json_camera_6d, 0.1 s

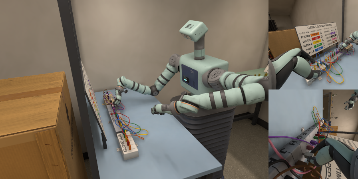R -156 121 1331, -58 80 14, 30 37 -88, 2, tips 12 30 104, 13 50 105, 6 37 53. L 117 120 903, -15 47 87, 99 13 10, 16, tips 13 -19 105, 13 -60 105, 5 -36 62. Base. Camera 1535, -5 -91 -40
{"right": {"position": [-0.156, 0.121, 1.331], "rotation": [0.759, 0.470, 0.451, 0.296, 0.367, -0.882], "gripper": 0.002, "thumb": [0.012, 0.030, 0.104], "index": [0.013, 0.050, 0.105], "middle": [0.006, 0.037, 0.053]}, "left": {"position": [0.117, 0.120, 0.903], "rotation": [0.071, -0.875, 0.480, 0.987, 0.132, 0.096], "gripper": 0.016, "thumb": [0.013, -0.019, 0.105], "index": [0.013, -0.060, 0.105], "middle": [0.005, -0.036, 0.062]}, "base": [0.000, 0.000, 0.000]}

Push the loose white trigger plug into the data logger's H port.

{"right": {"position": [-0.157, 0.134, 1.338], "rotation": [0.761, 0.465, 0.452, 0.295, 0.371, -0.880], "gripper": 0.000, "thumb": [0.017, 0.063, 0.085], "index": [0.020, 0.017, 0.085], "middle": [0.006, 0.038, 0.053]}, "left": {"position": [0.117, 0.120, 0.904], "rotation": [0.070, -0.875, 0.479, 0.987, 0.131, 0.096], "gripper": 0.016, "thumb": [0.013, -0.019, 0.105], "index": [0.013, -0.060, 0.105], "middle": [0.005, -0.036, 0.062]}, "base": [0.000, 0.000, 0.000]}
